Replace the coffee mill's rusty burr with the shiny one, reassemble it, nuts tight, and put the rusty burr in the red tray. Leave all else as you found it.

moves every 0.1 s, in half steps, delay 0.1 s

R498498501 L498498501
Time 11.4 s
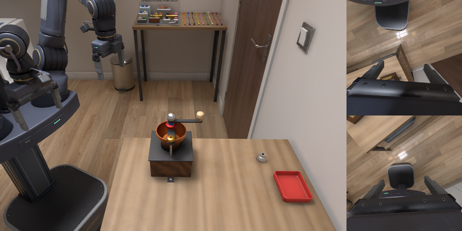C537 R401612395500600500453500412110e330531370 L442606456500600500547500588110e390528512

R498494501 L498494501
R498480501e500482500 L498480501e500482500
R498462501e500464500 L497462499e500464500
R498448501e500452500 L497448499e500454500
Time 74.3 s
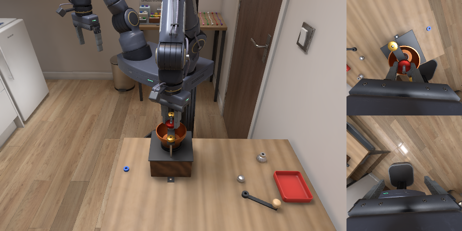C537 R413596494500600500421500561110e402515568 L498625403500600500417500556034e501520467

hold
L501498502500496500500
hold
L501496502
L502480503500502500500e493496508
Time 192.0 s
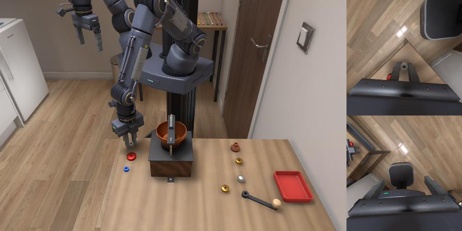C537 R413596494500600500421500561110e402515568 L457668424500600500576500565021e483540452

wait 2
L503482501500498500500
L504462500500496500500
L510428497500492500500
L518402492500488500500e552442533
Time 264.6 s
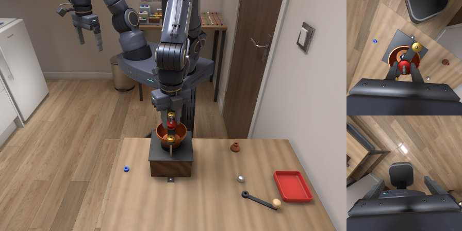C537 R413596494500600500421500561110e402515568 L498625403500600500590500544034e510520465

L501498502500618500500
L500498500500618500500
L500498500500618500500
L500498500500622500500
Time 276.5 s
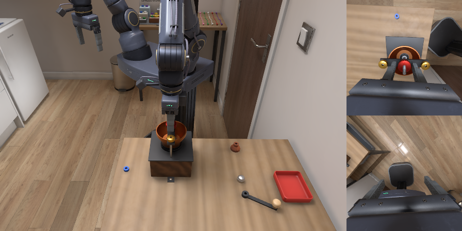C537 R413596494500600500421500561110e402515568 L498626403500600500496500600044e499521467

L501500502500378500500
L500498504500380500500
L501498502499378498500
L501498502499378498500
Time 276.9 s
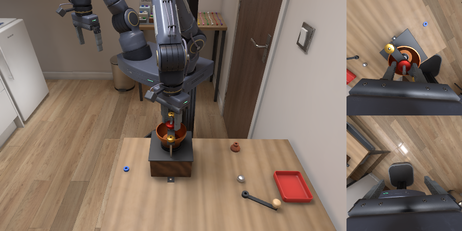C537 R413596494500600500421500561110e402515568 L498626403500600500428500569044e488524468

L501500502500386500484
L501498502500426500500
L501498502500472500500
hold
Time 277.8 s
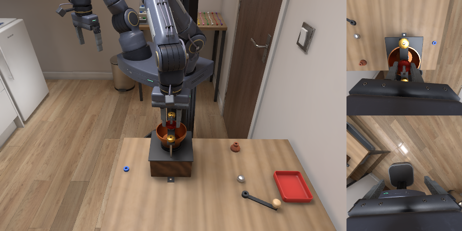C537 R413596494500600500421500561110e402515568 L498626403500600500402500522034e480528469

L501498502500620500500
L501498502500620500500
L501498502501620502500
L501498502501622502500
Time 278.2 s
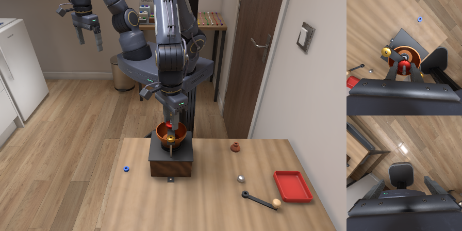C537 R413596494500600500421500561110e402515568 L498626403501600500444500583034e491523468

L501498502501624502500
L501498502501622502500
L501498502501622502500
L501498502500620500500
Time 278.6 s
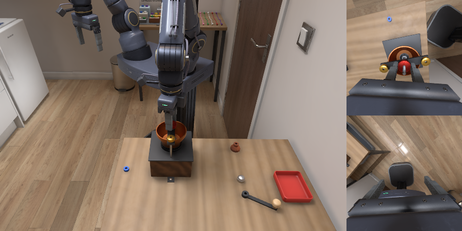C537 R413596494500600500421500561110e402515568 L498626403500600500528500596034e501521466

L501498502500622500500
L501498502500622500500
L501498502500622500500
L501498502500620500500
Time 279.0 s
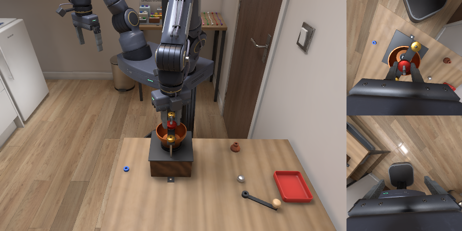C537 R413596494500600500421500561110e402515568 L498626403500600500592500540034e510520465

L501498502500620500500
L501498502500620500500
L500498500500620500500
L500498500500622500500
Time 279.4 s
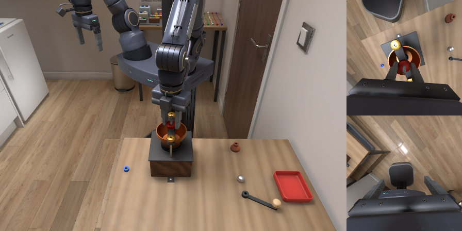C537 R413596494500600500421500561110e402515568 L498626403500600500585500447034e516520464

L500498500500622500500
L501498502500624500500
L499498503500622500500
L499498503500620500500
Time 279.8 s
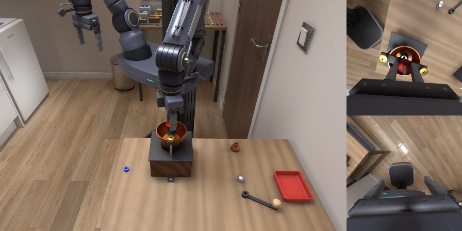C537 R413596494500600500421500561110e402515568 L498626403500600500513500401034e522521462

L499498503500620500500
L499498503500624500500e512506493
L499498503500622500500
L499498503500624500500
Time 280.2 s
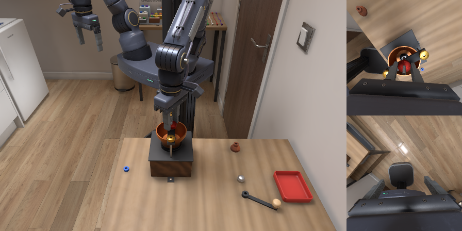C537 R414596494500600500421500561110e402515568 L498626403500600500433500426034e526522461

L499498503500622500500
L499498503500622500500
L501498502500614500500
L501498502500578500500
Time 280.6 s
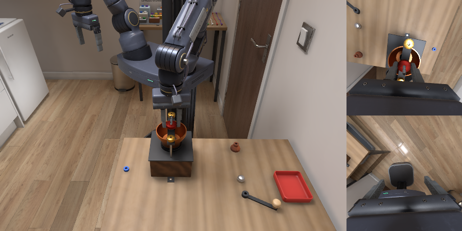C537 R413596494500600500421500561110e402515568 L498626403500600500400500502036e529524460

L501500502500532500490
hold
hold
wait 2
L500500504500514500504
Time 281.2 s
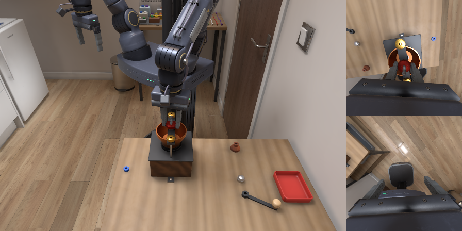C537 R413596494500600500421500561110e402515568 L498626403500600500403500526034e531524460

L500500504500528500500
L500500504500534500500e522512490
L499500503500536500500e548526483
L500500500500526500500
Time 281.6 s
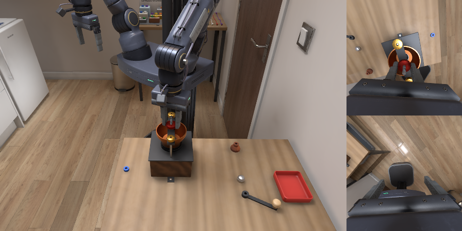C537 R413596494500600500421500561110e402515568 L498626403500600500408500539035e533525459

Le520514491
hold
hold
L501498502500502500512
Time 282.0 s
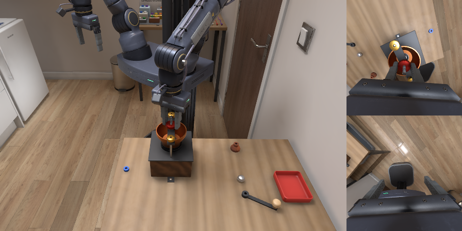C537 R413596494500600500421500561110e402515568 L498626403500600500412500548035e538528458

hold
hold
hold
hold
hold
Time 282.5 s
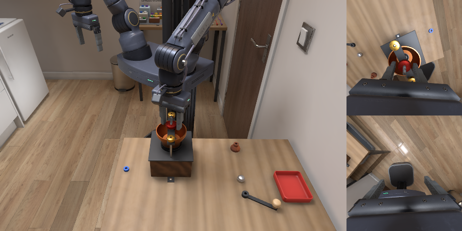C537 R413596494500600500421500561110e402515568 L498626403500600500413500549047e538528458

L499496503
L499482503
L499464503498498501500
L499438503498496501500
L498422501500492500485
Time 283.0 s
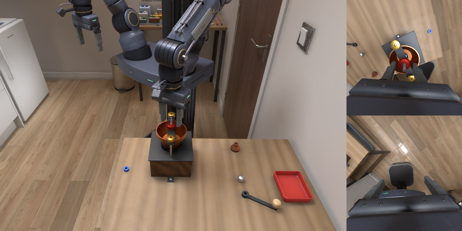C537 R413596494500600500421500561110e402515568 L498621403500600500412500548047e538527459

L483436498500488500500
L460466495500484500500
L430510486500482500500e473526455
L407544481500478500500
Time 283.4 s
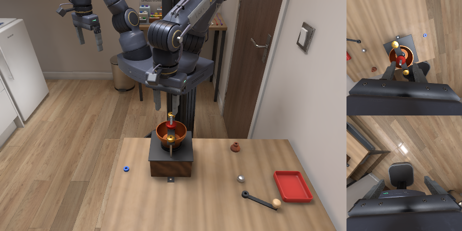C537 R414596494500600500421500561110e402515568 L492611402500600500408500540043e537524462

L400572480500474500500
L402586479500470500500
L410600481500470500500
L422606484498472501500
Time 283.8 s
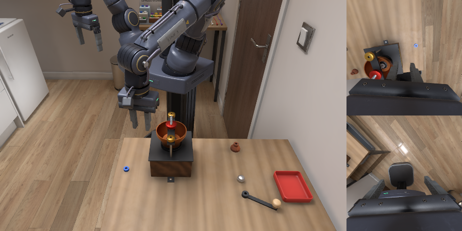C537 R413596494500600500421500561110e402515568 L474624397500600501403500525032e526535448

L436614487498476501500
L449618490498478501500
L465608494498482501500
L482588496498486501500
